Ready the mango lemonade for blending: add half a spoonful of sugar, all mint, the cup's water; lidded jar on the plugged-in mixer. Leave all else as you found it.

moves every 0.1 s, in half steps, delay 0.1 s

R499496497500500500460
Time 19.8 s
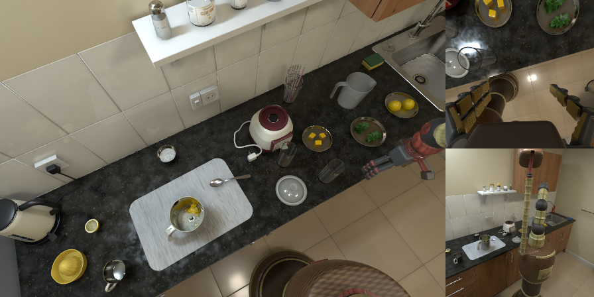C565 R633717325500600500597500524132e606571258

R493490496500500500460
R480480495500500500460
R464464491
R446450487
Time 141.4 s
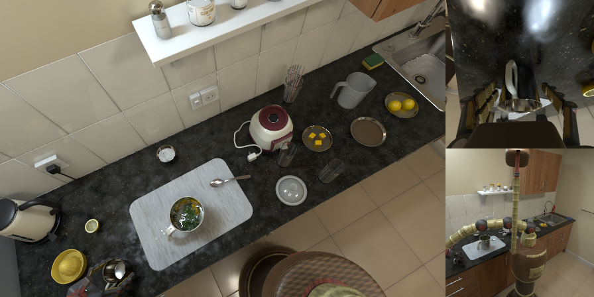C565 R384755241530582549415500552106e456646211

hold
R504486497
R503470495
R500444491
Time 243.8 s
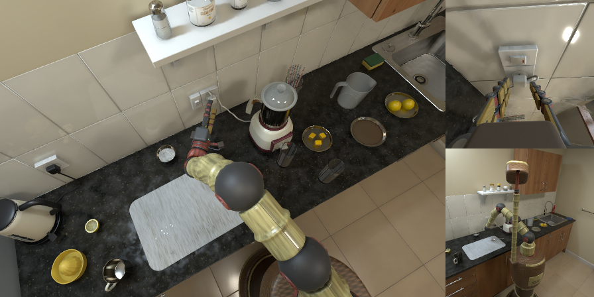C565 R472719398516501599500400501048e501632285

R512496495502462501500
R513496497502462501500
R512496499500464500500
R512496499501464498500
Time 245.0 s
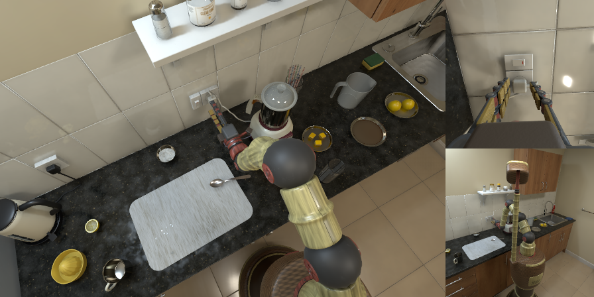C565 R476719398455500589500400500048e527624294

hold
hold
R503496499
hold
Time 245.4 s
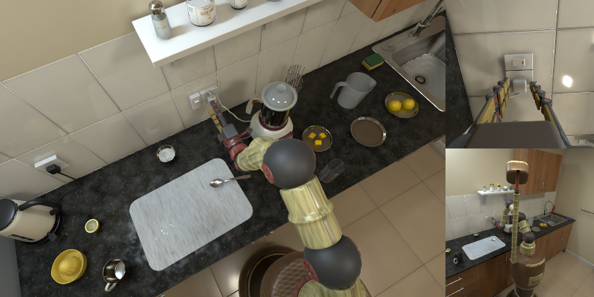C565 R476719398455500590500400500048e528624294

hold
hold
hold
hold
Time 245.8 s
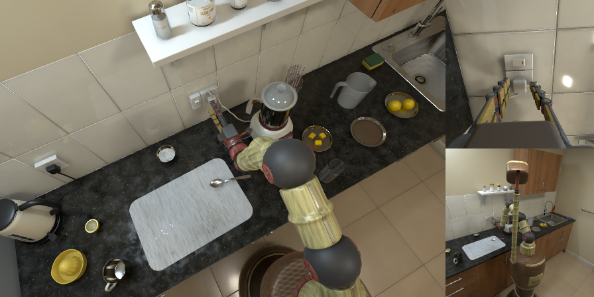C565 R476719398455500590500400500048e527624295

hold
hold
hold
hold
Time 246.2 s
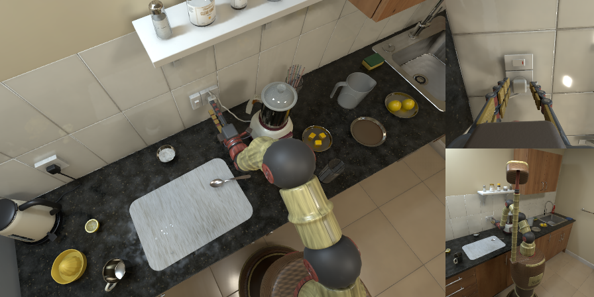C565 R476719398455500590500400500048e527624295

hold
hold
hold
hold
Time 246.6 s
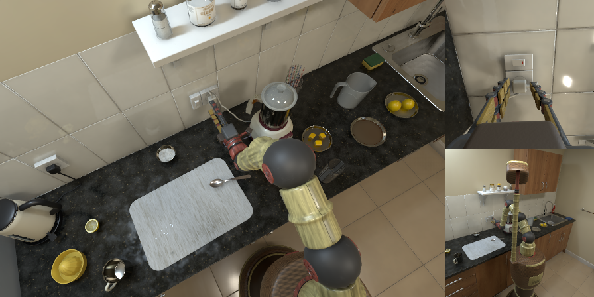C565 R476719398455500590500400500048e527624295

hold
hold
hold
hold
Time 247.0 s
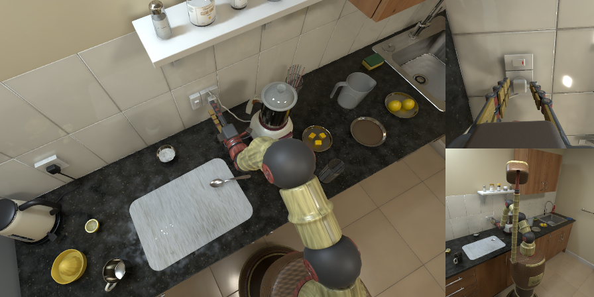C565 R476719398455500590500400500048e527624295

hold
hold
hold
hold
